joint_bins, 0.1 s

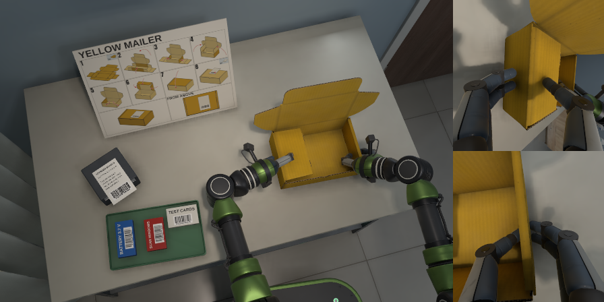R joints -1 -4 92 45 -65 66, 548 -142 831, 53 1 -85, 2 -100 0, 5, tips 0 -13 145, 12 9 145, -12 10 146. L joints 8 1 79 87 -78 63, 552 89 875, 43 -60 -67, 1 -74 67, 43, tips 0 32 146, 12 -28 147, -12 -28 146. Torso joints 705. Base. Camera 158 316 2144, 33 -6 -94, -14 -99 1

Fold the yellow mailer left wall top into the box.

128 128 128 128 128 128 0 128 128 128 128 128 128 128 128 128 121 126 135 111 134 135 84 128 128 128 128 128 128 128 128 128 128 128 128 128
